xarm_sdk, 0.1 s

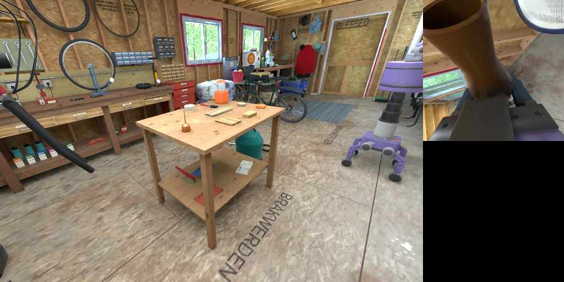R 718 398 944, 62 69 -37, -21 -31 -93, 64. Base. Camera 25 -2607 1289, -67 61 -42, 69 72 -5
arm.set_servo_cartesian([717.9, 397.6, 943.6, -111.7, -2.9, -40.7])
arm.set_gripper_position(576)
base.move(0.0, 0.0, 0.0)

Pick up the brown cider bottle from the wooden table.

arm.set_servo_cartesian([717.3, 396.6, 951.4, -108.3, 3.7, -40.7])
arm.set_gripper_position(487)
base.move(0.1, 0.1, 0.0)
